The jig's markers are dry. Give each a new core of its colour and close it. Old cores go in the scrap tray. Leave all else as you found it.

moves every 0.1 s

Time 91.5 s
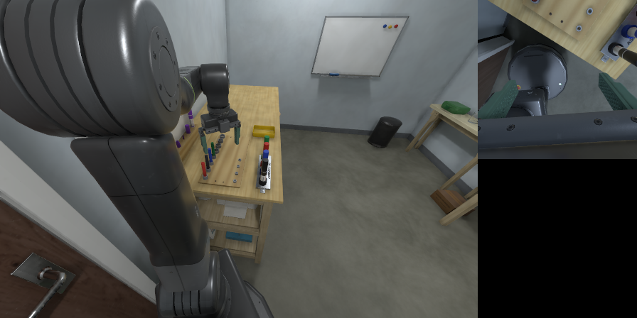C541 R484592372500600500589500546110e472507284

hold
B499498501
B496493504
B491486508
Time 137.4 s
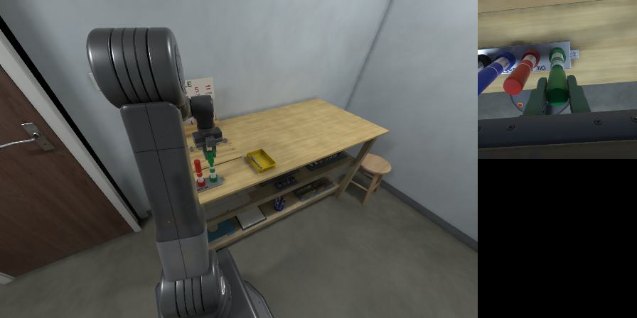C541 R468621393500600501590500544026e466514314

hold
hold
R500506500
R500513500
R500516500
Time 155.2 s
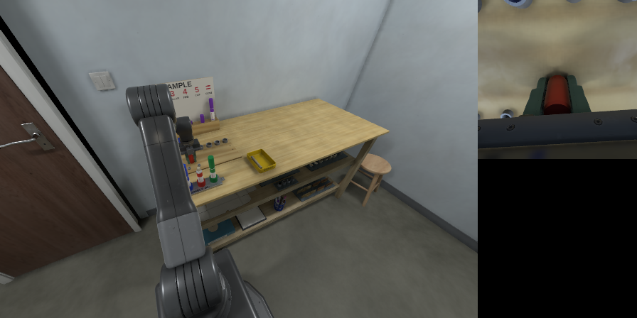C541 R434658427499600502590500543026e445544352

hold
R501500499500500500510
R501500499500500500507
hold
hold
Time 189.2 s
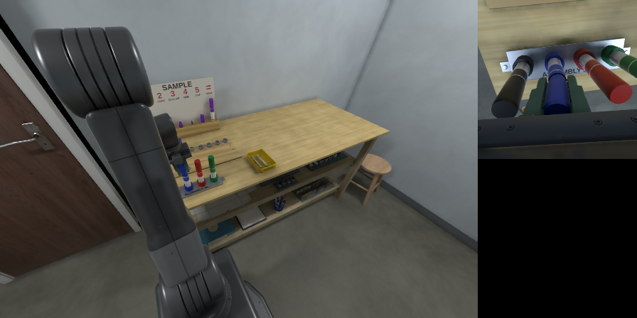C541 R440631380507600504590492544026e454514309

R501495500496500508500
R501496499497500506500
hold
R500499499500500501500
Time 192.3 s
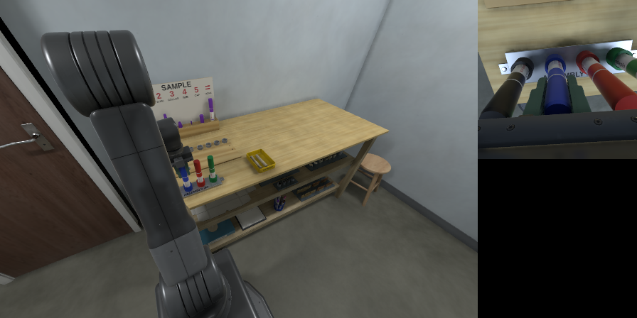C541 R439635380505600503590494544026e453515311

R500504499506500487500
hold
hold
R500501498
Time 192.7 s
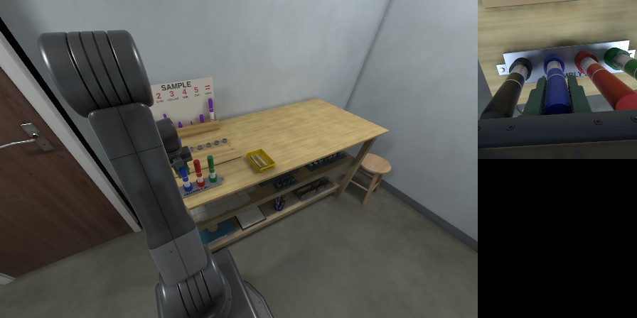C541 R439635380508600505589491544027e452515311

R500498498504501491500
R500497498502500493500
R501494499499500501500
R502493500499500503500
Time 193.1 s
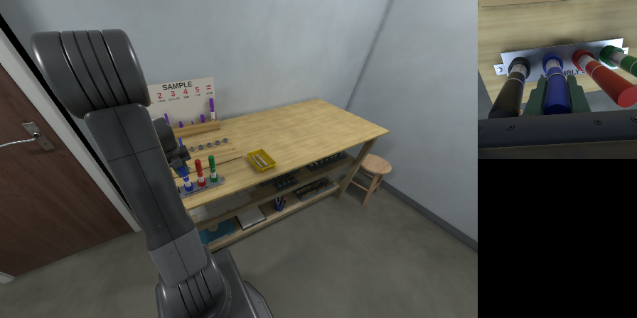C541 R440634379514599507589485543026e452515310

R501491500498500504500
R500492500497500506500
R500493500496500508500
R501494500496500508500
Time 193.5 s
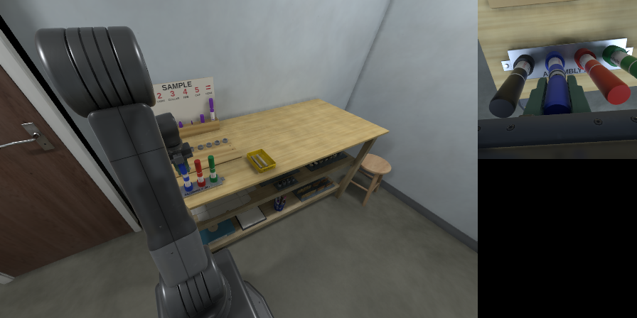C541 R440631380506600503590493544026e455514309

R501496500497500507500
hold
R500499499
hold
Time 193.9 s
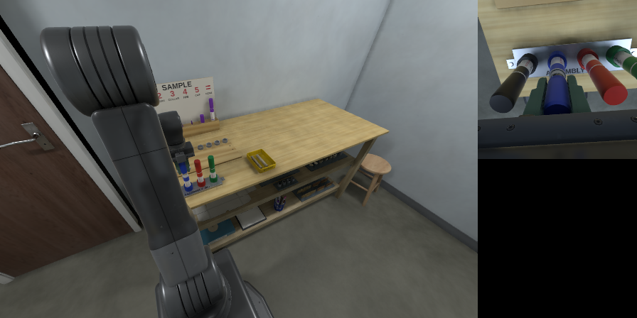C541 R440630380500600500590500544026e457514309

hold
R499495502
R497492507
R491500519
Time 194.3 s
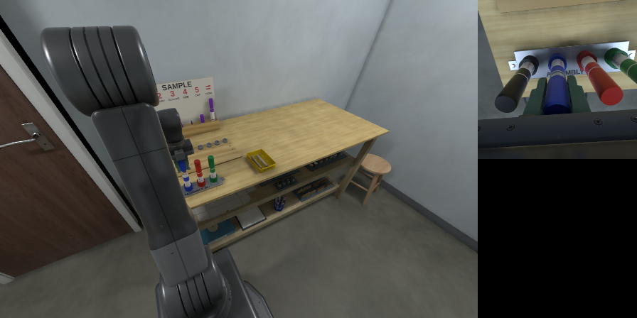C541 R439628381500600500590500544026e456514309

R485512530
R481521538
R480525540501500501500
R480526541
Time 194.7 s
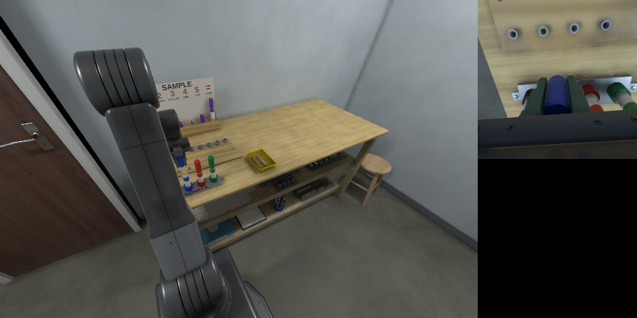C541 R431637398500600500590500544026e449521324

R480527541502500501500
R480528541
R481528539
R484527531
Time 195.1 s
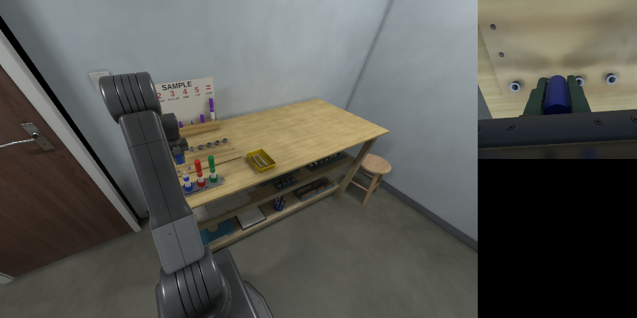C541 R423650416499600501590500544026e441535340

R489526522
R495521511
R499515503
R500507499
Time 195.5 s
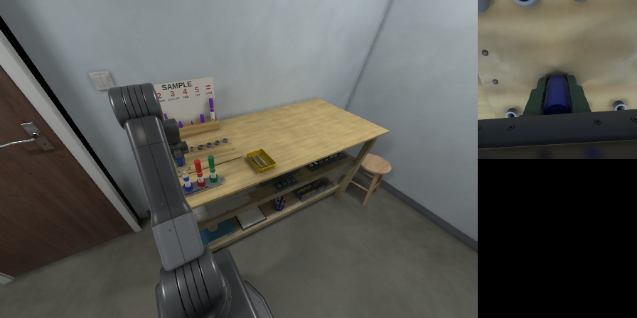C541 R421658420499600501590500544026e438542348

hold
hold
R500500499500500500510
R500500499500500500507
hold
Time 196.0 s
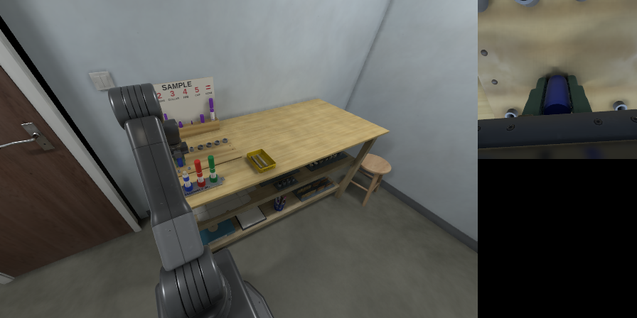C541 R421658420499600502590500544036e438543348

hold
R502497495
R505493488
R510485480
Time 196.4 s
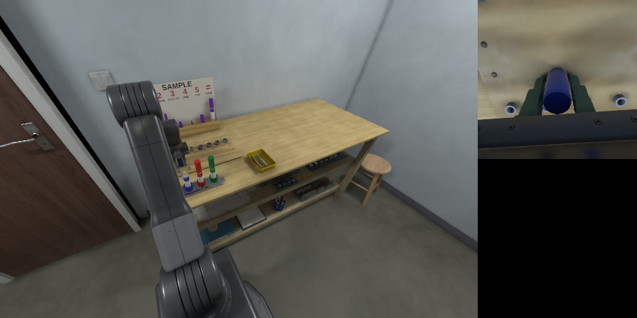C541 R422656417499600502590500544033e438541346

R514479471
R517475465
R518474463
R519473462499500500500
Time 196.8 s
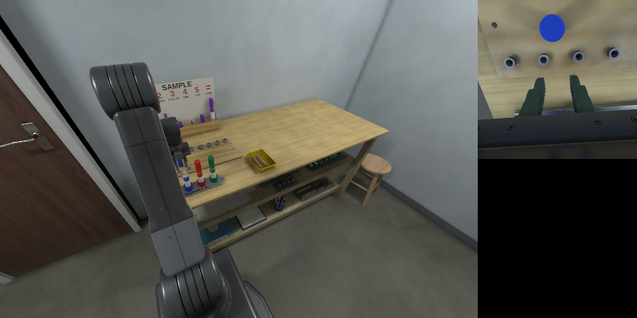C541 R429646402499600502590500544033e444529334

R519473462
R519474462499500499500
R519474462
R517477465
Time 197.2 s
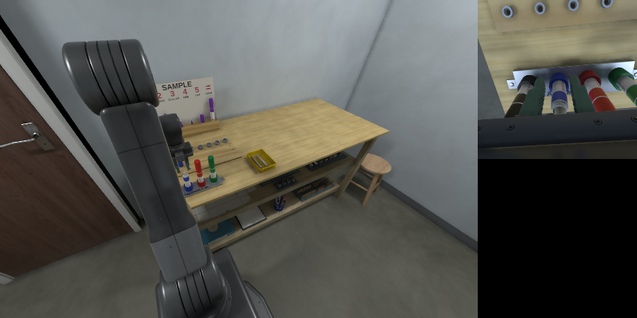C541 R437635386500600501590500544033e452518318

R514481471499500500500
R509490480
R505501490
R501506497
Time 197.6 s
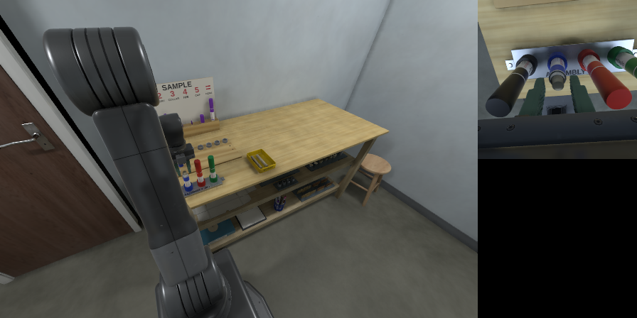C541 R440632380500600500590500544033e456514310

R500504499
hold
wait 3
R501500500500500500478
hold
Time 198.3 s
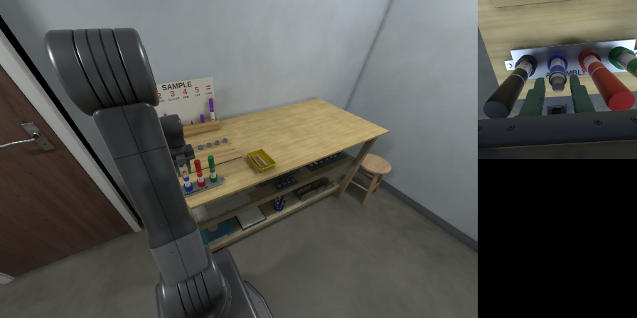C541 R440633380500600500590500544033e456514311

hold
hold
hold
hold
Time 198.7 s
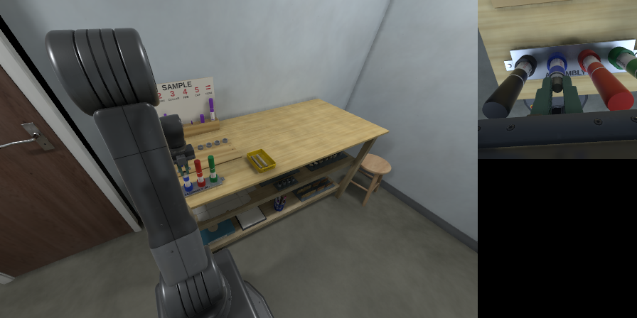C541 R440633380500600500590500544013e456514311

R500498499
R500489499
R500477499
R500463499
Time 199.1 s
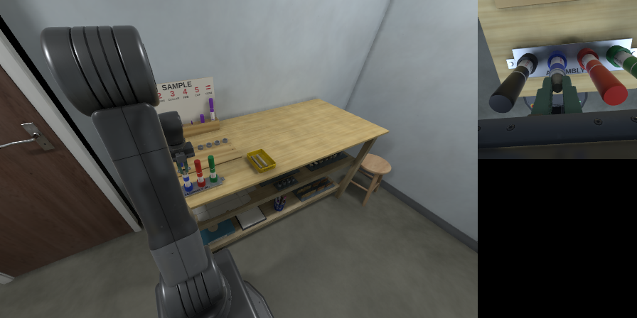C541 R440628380500600500590500544012e457513308

R500452499
R501447499
R501446500
R503446501
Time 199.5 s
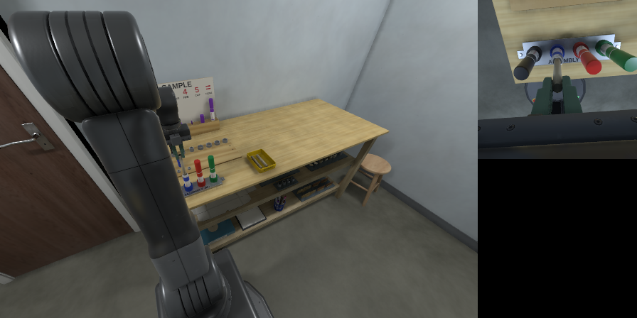C541 R440607380500600500590500544012e462510298

R507448502502500500500
R514453506504500502500
R522462509506500503500
R531482514508500504500
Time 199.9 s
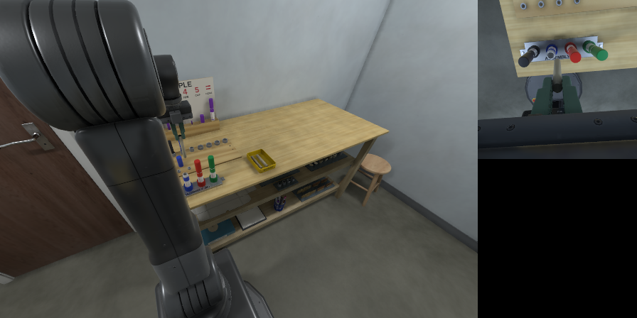C541 R446587382497600506590500544012e467508290

R537501517510500505500
R542514520511500506500
R543520520512500506500
R544523520513500505500
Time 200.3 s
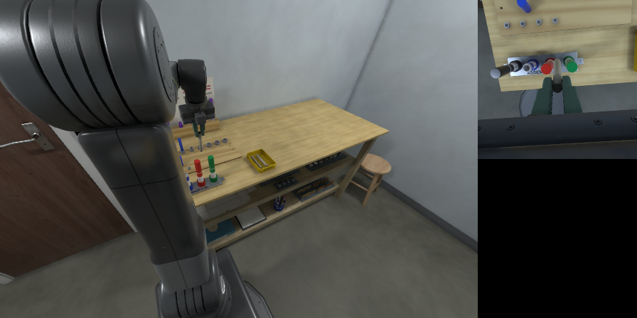C541 R463591391488597521590501544012e470508289

R543523520513500505500
R543523520513500506500
R544523520513499506500
R544523520513500506500
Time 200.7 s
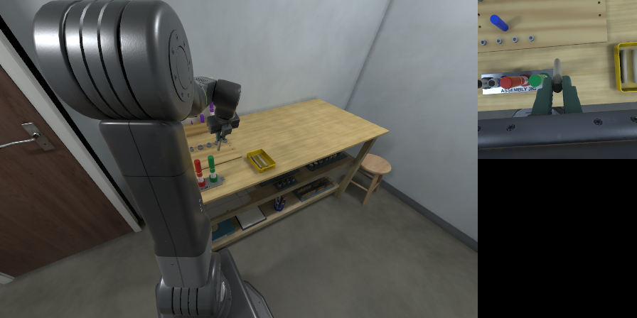C541 R480599398481591537590501545012e474509295

R543522520513500506500
R543522519512500505500
R543522519512500505500
R543521519513500506500
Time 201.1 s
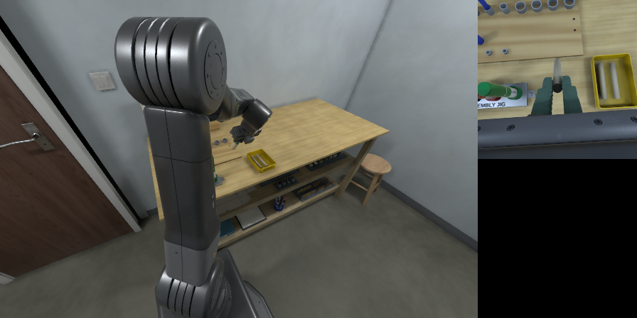C541 R501611408472579555589501545012e482512307

R543521519513500506500
R543521519513500506500
R543521519512499506500
R543521518512499506500
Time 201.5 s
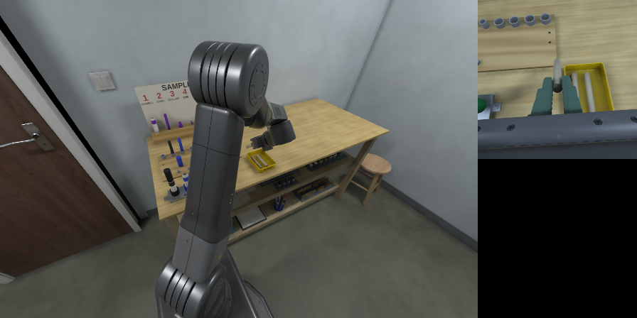C541 R518619416466566567589501545012e498520320

R541522518512500505500
R538525516511500505500
R533528514510500504500
R522526509507500503500
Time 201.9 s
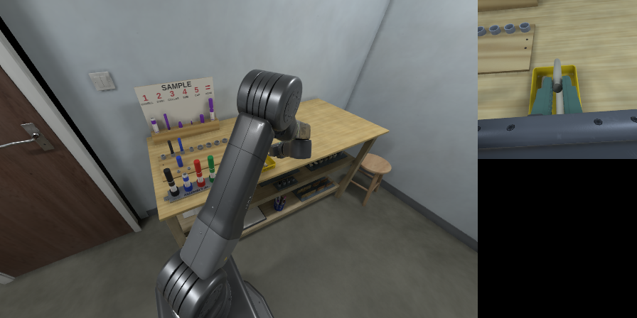C541 R537631424460550577589500546012e516533331

R510520503
R502510500
R499503499500501500500
hold
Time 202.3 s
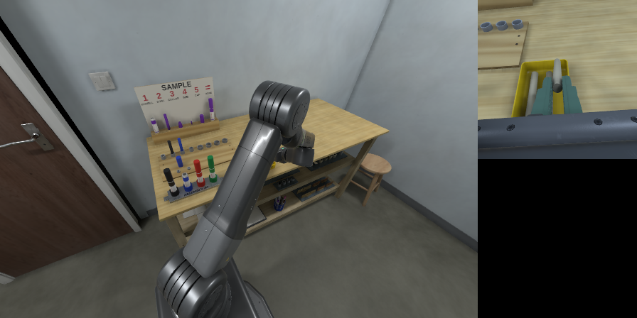C541 R539637425460547578589500546012e520538334

hold
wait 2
R499499500
R498498500
hold
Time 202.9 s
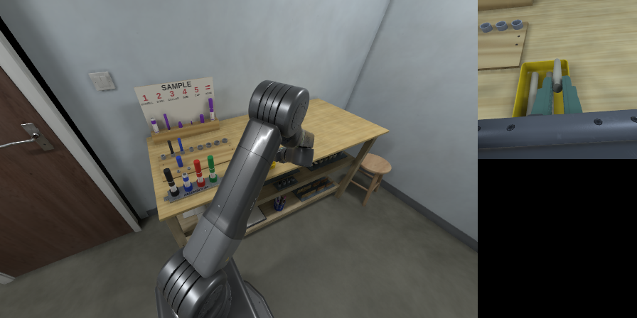C541 R539637425460547578589500545012e520537334

hold
hold
R500508499
R500516499
R500519499
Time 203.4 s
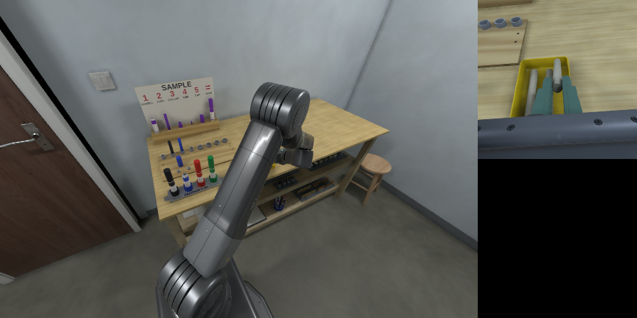C541 R539640425460548578589500546012e521539335

R499516499
R499509499
R499503499
hold
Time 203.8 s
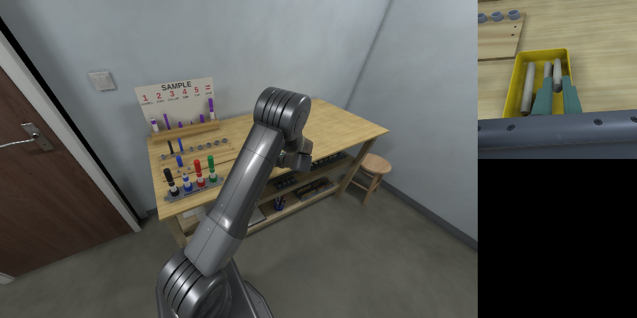C541 R539645425460547578589500545012e523542337

hold
R500499500501499500521
hold
R499499499500500500500
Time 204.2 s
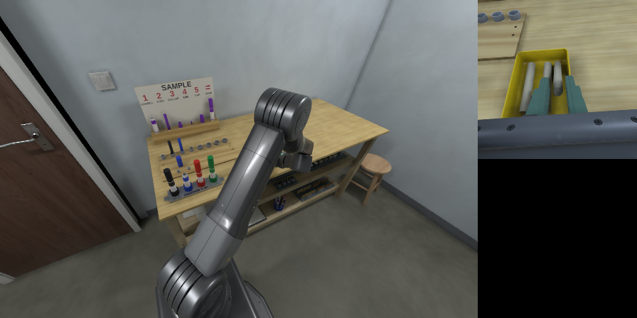C541 R539645425459547578589500546031e523542337

hold
R499499499
hold
R494499501499500499500
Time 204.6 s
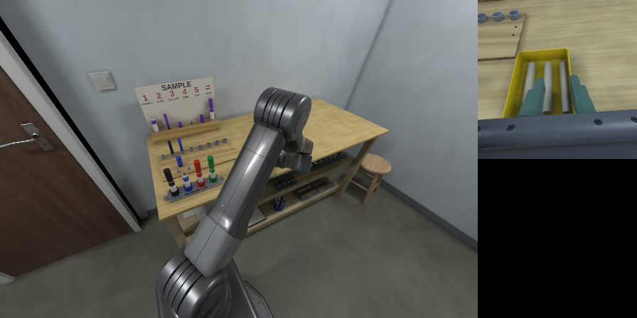C541 R539645425460547578589500546033e523542337

R483498502497500498500
R469496505494500497500
R457495507491500496500
R450493509489500494500
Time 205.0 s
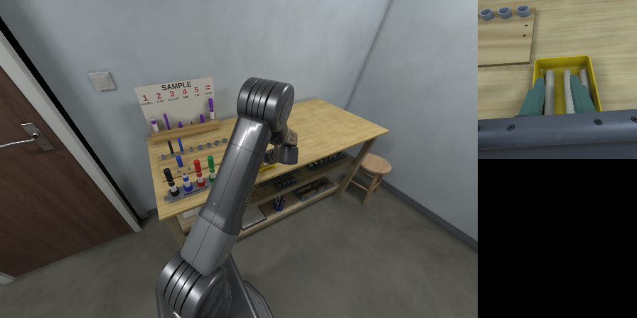C541 R524644428462557573589500546033e513537338

R447493509488501494500
R447493509488501494500
R447493509488500494500
R447493509488500494500
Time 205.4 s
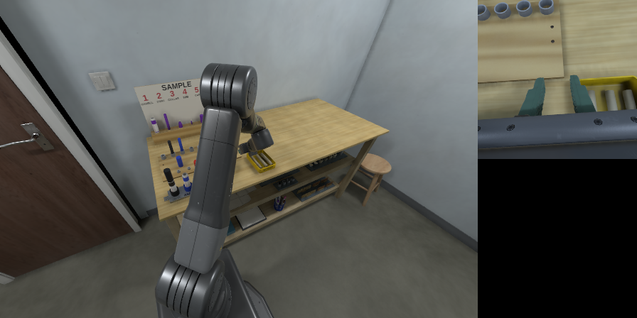C541 R502641432468572561589500546033e494530338

R447493509488500494500
R447493509488500494500
R447492508488501493500
R447492508488501493500
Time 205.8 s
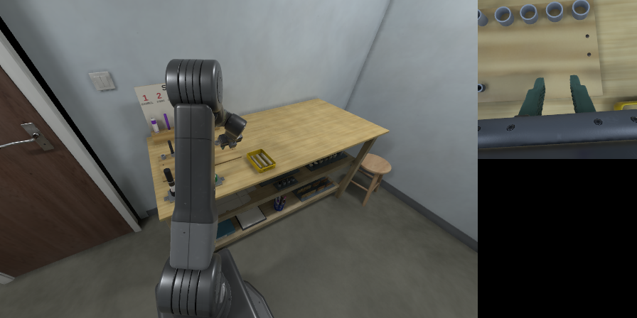C541 R479638436476585547589500545033e477528339

R448493508488501494500
R449493508488501494500
R448492508488500494500
R447492508488500494500
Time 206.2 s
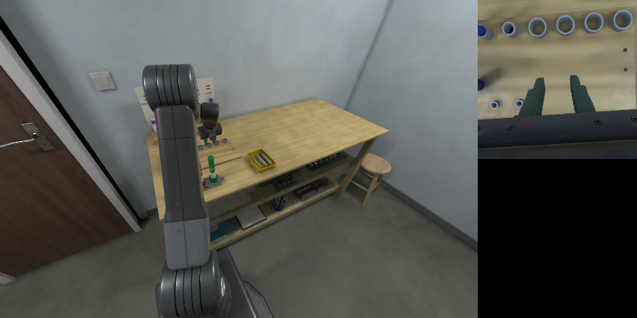C541 R457635441485594530589500545033e463531343

R448492508488501494500
R448492507489501494500
R448491507489500495500
R448491508489500495500
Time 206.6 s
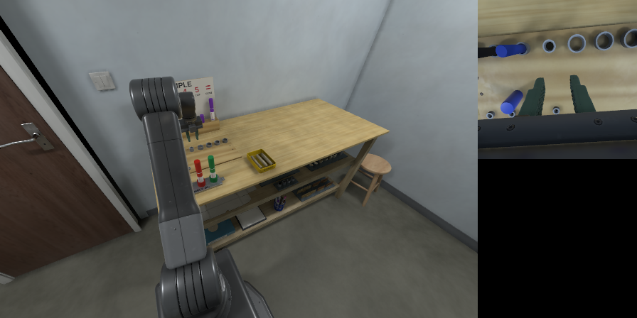C541 R434632444493599514590500544033e450539349

R449492508489500495500
R456493506490500495500
R468494504493500497500
R482496502496500499500
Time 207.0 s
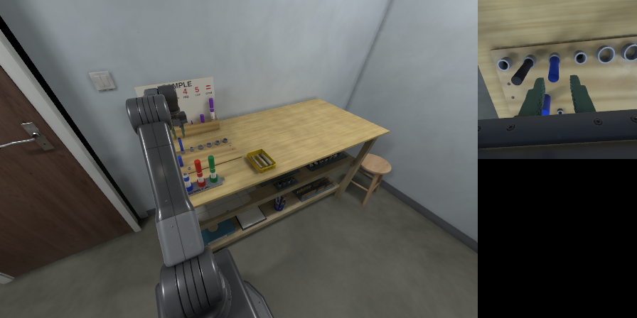C541 R418629447500600501590500544033e439553357

R493498500
R499499499500500500500
hold
hold
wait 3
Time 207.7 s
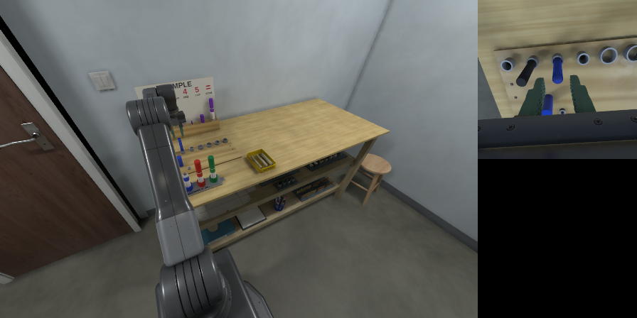C541 R417629447500600500590500544033e437555358

R501499499
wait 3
R500507499
R500513499
R500515499
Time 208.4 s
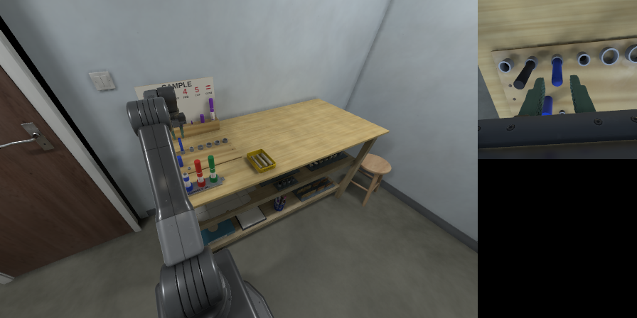C541 R417632447500600500590500544033e437555358

R500512499
R500507499
R500502499
hold
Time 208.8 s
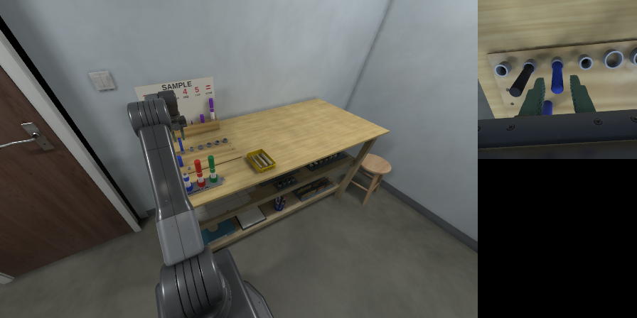C541 R417636447500600500590500544033e437556359

hold
R500499499500500500479
hold
hold
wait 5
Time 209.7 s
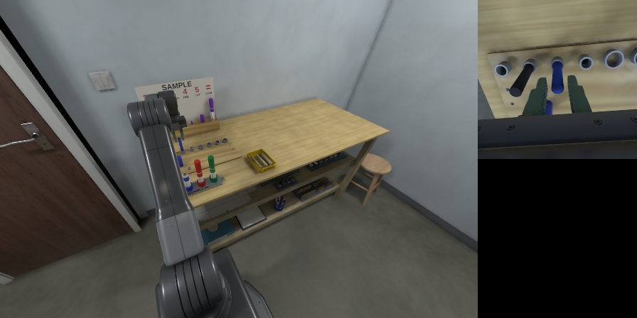C541 R417636447500600500590500544017e437556359

hold
R501499499500500500496
hold
hold
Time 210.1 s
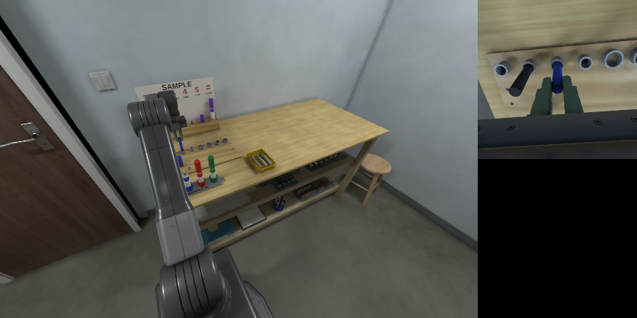C541 R417636447500600500590500544014e437556359

R500497499
R500489499
R500480498
R501475494
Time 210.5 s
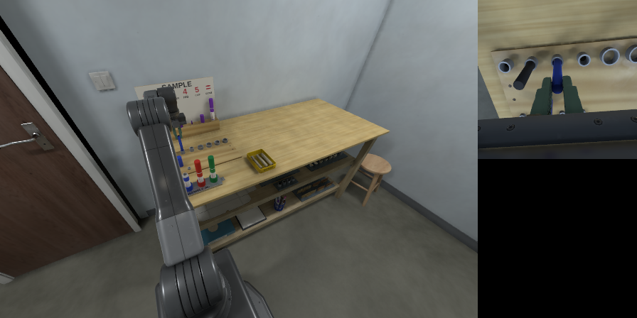C541 R417630447500600500590500544014e437555358

R503474487
R508476474
R511477461
R513478453
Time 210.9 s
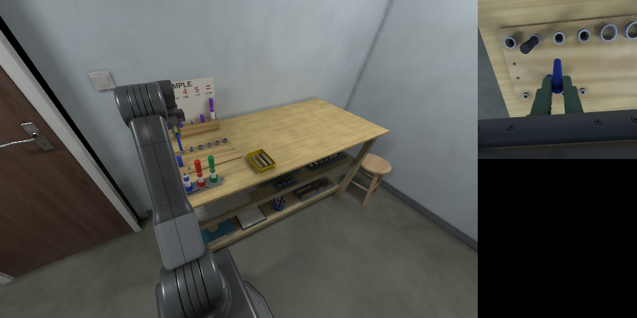C541 R420620434500600500590500544014e441542348

R514480451
R514482451
R514483452
R515484451
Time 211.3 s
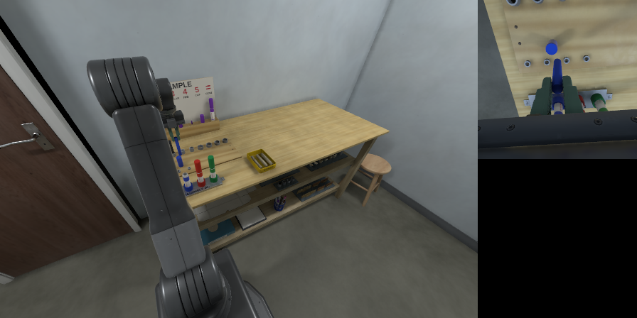C541 R426613414500600501590500544014e447526331

R516486450
R518488450
R520491451
R521495453
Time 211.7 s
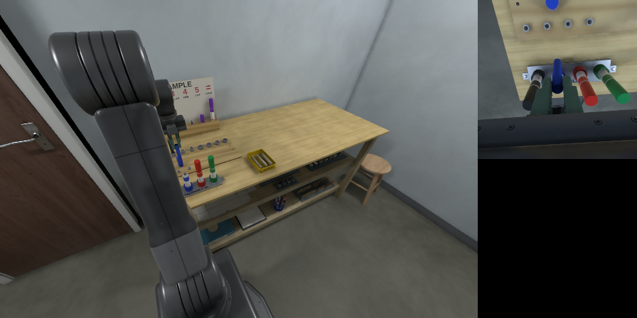C541 R434609393500600501590500544014e455515312

R520497456
R516498466
R511499477
R506500488
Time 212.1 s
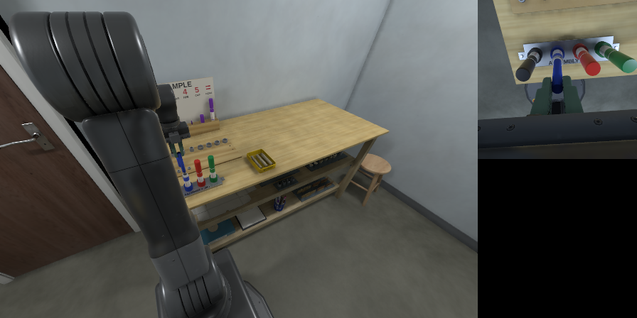C540 R440608380500600500590500544014e461510299

hold
hold
hold
R500504499
